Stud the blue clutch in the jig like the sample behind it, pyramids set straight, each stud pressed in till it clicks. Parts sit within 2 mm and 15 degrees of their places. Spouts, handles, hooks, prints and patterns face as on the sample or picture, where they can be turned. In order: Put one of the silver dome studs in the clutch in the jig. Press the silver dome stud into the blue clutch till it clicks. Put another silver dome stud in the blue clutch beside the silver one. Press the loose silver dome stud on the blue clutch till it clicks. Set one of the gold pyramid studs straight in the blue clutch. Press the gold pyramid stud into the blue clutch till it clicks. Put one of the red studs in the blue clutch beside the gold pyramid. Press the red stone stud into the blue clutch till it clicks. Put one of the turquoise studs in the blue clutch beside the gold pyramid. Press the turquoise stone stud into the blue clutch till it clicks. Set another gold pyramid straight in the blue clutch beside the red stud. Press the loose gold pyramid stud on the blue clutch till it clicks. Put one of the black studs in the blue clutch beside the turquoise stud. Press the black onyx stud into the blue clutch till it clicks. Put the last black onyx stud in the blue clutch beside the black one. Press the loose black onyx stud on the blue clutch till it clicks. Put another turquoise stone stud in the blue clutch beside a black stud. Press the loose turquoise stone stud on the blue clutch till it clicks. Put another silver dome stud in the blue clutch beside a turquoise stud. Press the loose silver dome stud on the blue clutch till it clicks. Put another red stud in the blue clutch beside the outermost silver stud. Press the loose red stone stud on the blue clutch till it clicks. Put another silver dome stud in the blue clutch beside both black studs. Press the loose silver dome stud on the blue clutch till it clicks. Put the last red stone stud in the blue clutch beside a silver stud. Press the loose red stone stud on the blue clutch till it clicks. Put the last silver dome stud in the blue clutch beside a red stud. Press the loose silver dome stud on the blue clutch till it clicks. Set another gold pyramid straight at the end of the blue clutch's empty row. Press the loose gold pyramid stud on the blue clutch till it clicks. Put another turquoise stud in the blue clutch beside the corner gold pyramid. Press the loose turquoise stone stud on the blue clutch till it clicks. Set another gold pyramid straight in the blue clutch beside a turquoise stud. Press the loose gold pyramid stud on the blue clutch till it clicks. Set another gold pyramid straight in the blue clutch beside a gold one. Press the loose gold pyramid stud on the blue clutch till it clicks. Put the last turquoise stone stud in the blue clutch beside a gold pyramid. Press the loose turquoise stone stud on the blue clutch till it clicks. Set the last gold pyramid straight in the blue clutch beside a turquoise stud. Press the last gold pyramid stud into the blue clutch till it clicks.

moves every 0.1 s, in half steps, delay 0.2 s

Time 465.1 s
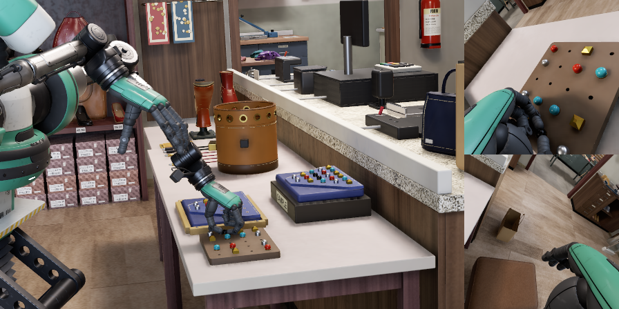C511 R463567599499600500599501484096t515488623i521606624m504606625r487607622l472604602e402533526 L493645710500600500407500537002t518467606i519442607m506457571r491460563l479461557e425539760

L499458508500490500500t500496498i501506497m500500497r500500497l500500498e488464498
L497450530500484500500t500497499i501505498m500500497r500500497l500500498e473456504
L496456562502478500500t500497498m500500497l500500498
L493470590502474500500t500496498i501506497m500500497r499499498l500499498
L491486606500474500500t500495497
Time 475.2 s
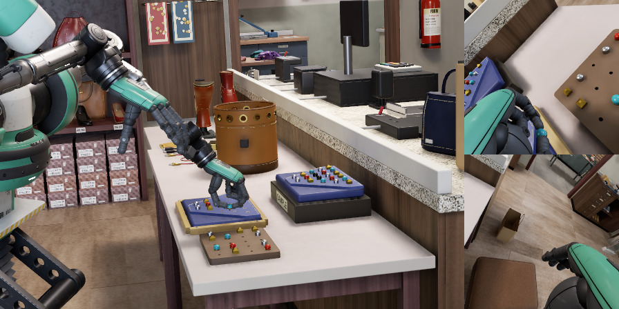C511 R462567599499600500599501484096t515488623i521606624m504606625r487607622l472604602e402533526 L496634732500600499400500507003t518467606i518442608m507455563r490458557l478459551e416531764

L480512576502474500500
L486520548502478502500
L492520525502484500500
L497516508502492500500
hold
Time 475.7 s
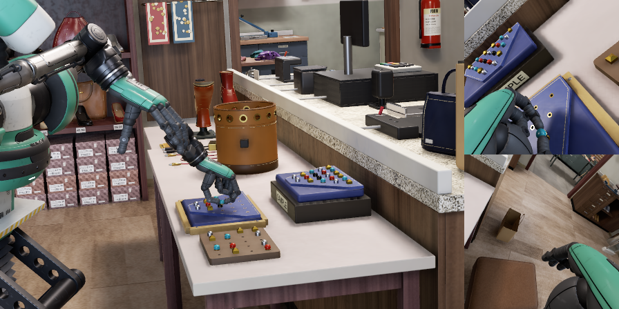C511 R462567599499600500599501484096t515488623i521606624m504606625r487607622l472604602e402533526 L491637751500600500401500486003t518467606i518442608m507455563r490457556l478458551e408530766

hold
L500498500500500500500
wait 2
L502502500
L502506500
L502512500
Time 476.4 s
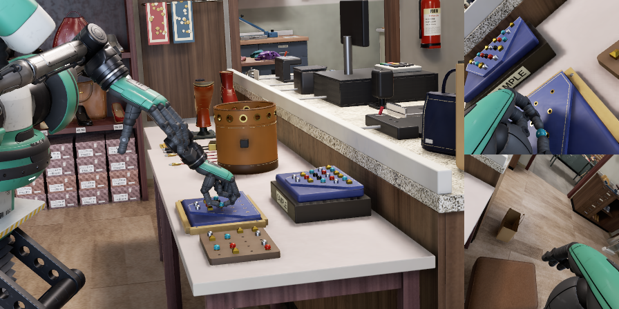C511 R463567599499600500599501484096t515488623i521606624m504606625r487607622l472604602e402533526 L491638752500600500401500484003t518467606i518442608m507455563r490457556l478458551e407533767

L500514500
L500510500
hold
hold
Lt500496498i501505497
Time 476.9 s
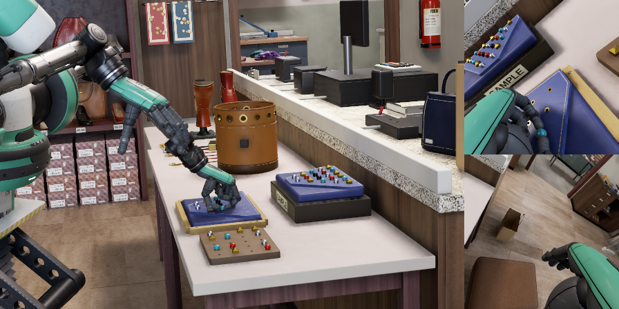C511 R463567599499600500599501484096t515488623i521606624m504606625r487607622l472604602e402533526 L491641752500600500401500484003t518467606i518442608m507455563r490457556l478458551e407535768

L500498500t500499499i500502499
Lt500501500i500499500
Lt500502500
Lt500503500i500498500
L500498500t500503500i500497500
L500492500t500505501i499493500m500500502r500501501l500501501
